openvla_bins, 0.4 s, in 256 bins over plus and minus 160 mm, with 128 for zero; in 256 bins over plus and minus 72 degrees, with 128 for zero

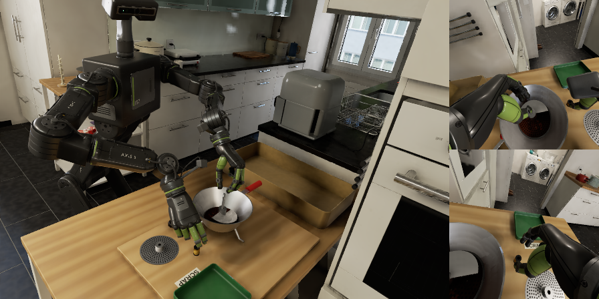R -78 248 867, 21 83 52, 36 43 -83, 43, tips 15 18 124, 24 76 125, 6 76 125, -10 41 66, -22 40 59. L 3 120 948, -25 96 10, -88 -27 39, 18, tips 15 -30 125, 24 -63 126, 6 -63 125, -10 -41 63, -22 -39 57. Base. Camera 1527, 10 -89 -45

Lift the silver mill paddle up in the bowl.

128 128 128 128 128 128 116 128 128 128 128 128 128 128 128 128 128 128 128 128 128 128 128 131 129 128 128 128 86 128 134 128 128 122 128 128 121 129 128 128 129 128 128 130 128 128 128
